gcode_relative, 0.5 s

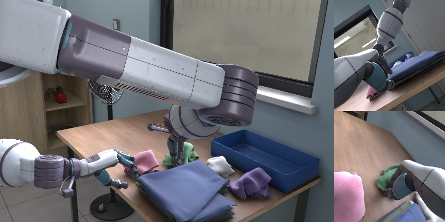R 673 69 22, 0 0 -100, 73 68 0, 0, tips 21 44 154, 28 62 155, 6 61 154. L 400 -31 80, 69 -7 -72, -72 7 -70, 22, tips 21 -37 153, 30 -79 155, 6 -79 154. Base. Camera -48 -844 619, 56 77 -31, 81 -59 2

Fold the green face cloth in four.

T1 G91 G1 X-0.3 Y0.8 Z0.8
